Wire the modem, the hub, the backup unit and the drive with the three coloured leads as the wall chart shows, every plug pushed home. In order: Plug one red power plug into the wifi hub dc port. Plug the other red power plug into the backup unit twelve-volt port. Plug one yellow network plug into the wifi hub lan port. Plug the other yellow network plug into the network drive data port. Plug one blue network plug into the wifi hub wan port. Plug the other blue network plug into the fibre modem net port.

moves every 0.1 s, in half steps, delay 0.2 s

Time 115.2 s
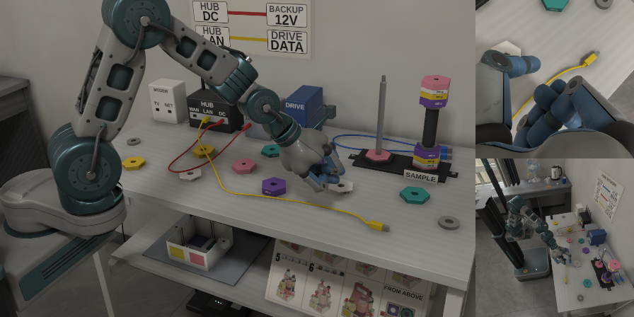C528 R545641477560579509464537414003t500461658i477500588m500482616r509500638e457540452

R535542457511516505500
R522542476506508501500
R508528492
R500510498
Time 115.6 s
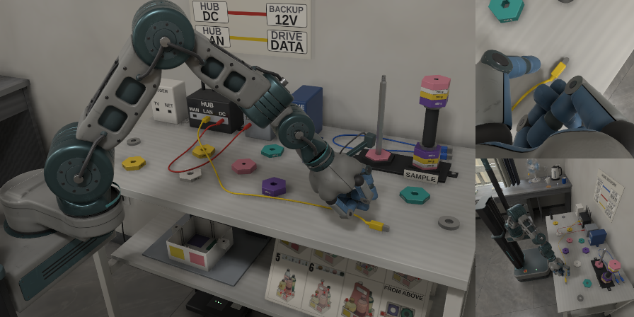C528 R557649463557582510449545427003t500461658i477500588m500482616r509500638e467546446

hold
R500498500500502500500
hold
hold
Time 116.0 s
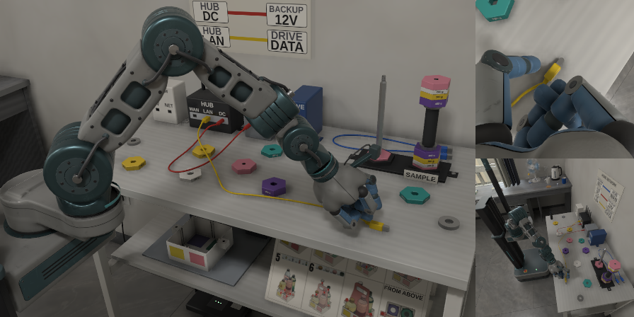C528 R558652461557581510448546428003t500461658i477500588m500482616r509500638e470548446

Rr502500502
Rr499500505
Rr497500505
Rr498500503
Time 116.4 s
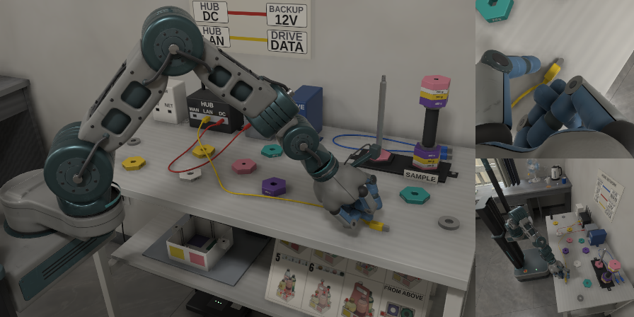C528 R558652461557581510448546428003t500461658i477500588m500482617r509500640e470548446

hold
Rr499500501
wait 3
R502512500500496500500
R506524501502494500500e509520488
R504528499e514520493
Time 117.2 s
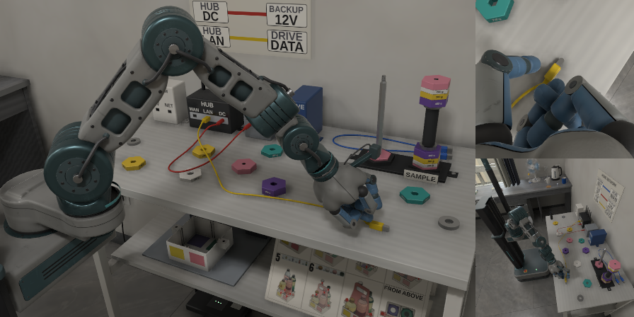C528 R558652462557581510448546428003t500461658i477500588m500482617r505500645e470548446

R500526500500498498500e513516499
R499522504
R500516500
hold
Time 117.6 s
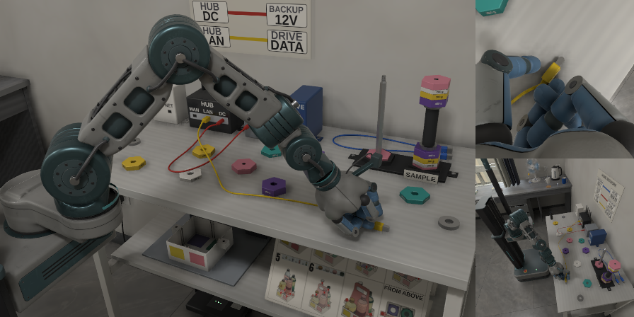C528 R559657462557581512450546427003t500461658i477500588m500482617r505500645e472552445

hold
R500502500r499500502
Rr498500503
Rt500511500r497500504
Rt500515502r496500504
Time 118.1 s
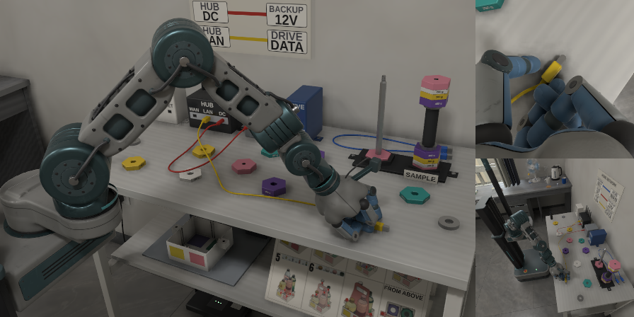C528 R559659462558581512450546427003t500461658i477500588m500482617r507500644e473553445

Rt500516501r495500504
Rt500515499r494500504
Rt500520496
Rt500522494r497500501
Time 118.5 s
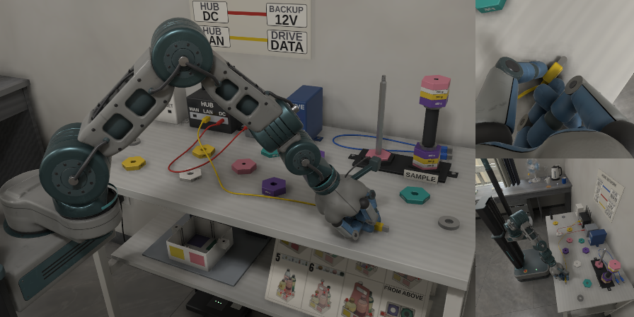C528 R559659462558581512451547427000t500473660i477500588m500482617r505500646e473553445

Rt500524492r498500500
Rt500529486r499500499
Rt500533482r500500499
Rt500532481r499500501
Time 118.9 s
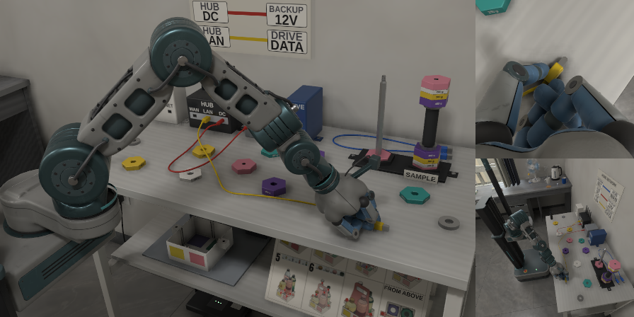C528 R559658463559580513451548427000t500477662i477500588m500482617r505500644e473553445

Rt500532481r497500505
Rt500531481r497500505
Rt500531480r496500506
R496508493r494500507
